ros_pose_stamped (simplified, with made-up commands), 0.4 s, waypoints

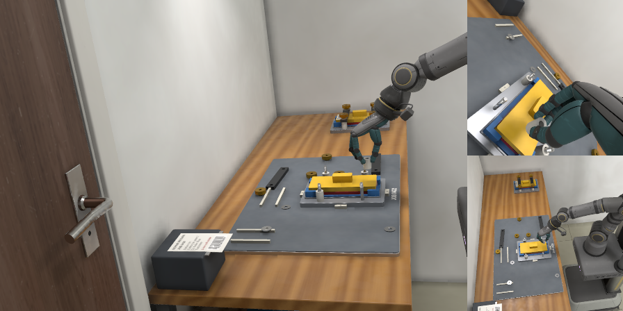R 385 -9 867, 0 -1 -100, 100 3 0, 10, tips 12 26 104, 18 48 106, 3 50 105. Base. Camera 285 1287 1338, 30 -90 -31, -95 -27 -14
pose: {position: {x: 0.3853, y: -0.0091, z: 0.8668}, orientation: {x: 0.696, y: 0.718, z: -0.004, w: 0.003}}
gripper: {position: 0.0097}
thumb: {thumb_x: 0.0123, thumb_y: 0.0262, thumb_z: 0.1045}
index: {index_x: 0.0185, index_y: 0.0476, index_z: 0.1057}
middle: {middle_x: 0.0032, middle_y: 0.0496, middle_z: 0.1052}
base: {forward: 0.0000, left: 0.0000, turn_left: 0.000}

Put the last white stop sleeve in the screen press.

pose: {position: {x: 0.3955, y: 0.0465, z: 0.8635}, orientation: {x: 0.755, y: 0.656, z: 0.001, w: 0.004}}
gripper: {position: 0.0000}
thumb: {thumb_x: 0.0135, thumb_y: 0.0367, thumb_z: 0.1015}
index: {index_x: 0.0176, index_y: 0.0406, index_z: 0.1032}
middle: {middle_x: 0.0034, middle_y: 0.0459, middle_z: 0.1038}
base: {forward: -0.0001, left: -0.0001, turn_left: 0.000}
